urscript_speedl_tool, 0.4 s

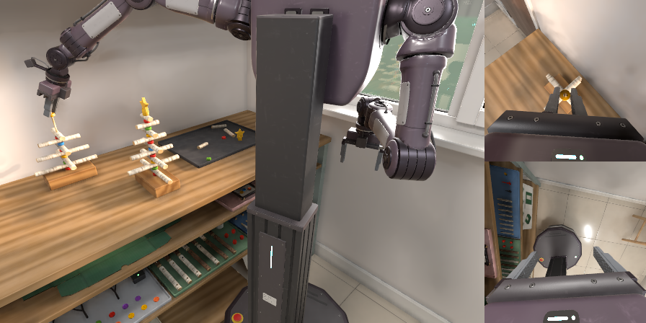R 419 522 972, 0 100 0, 85 0 -53, 110. L -682 336 1031, -47 88 3, 7 0 100, 21. Base. Camera 611, -1 47 88, 100 1 0

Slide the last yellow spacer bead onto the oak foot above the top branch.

speedl(in_tool([-0.001, -0.001, 0.000, 0.00, 0.00, 0.00]), a=5) # right
rq_move(0) # right
speedl(in_tool([-0.059, -0.001, 0.113, 0.00, 0.00, 0.00]), a=5) # left
rq_move(255) # left
set_base([0.000, 0.000, 0.000])
